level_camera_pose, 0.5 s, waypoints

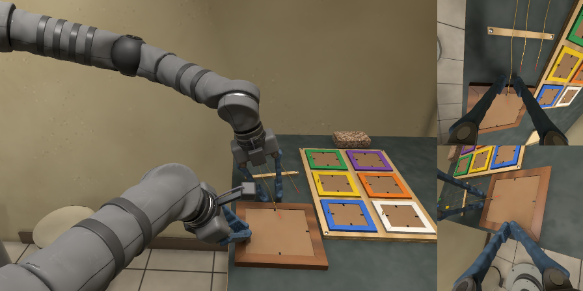R 41 505 504, 49 76 43, 29 32 -90, 0. L 120 510 634, 33 95 -2, 94 -33 4, 19. Camera 538, -1 51 86, 100 1 0
R510626376549576543529532410000 L530627409533595498594467504019

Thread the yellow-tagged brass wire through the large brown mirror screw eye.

R510627376548576543529532410000 L528629424514599503597486519014
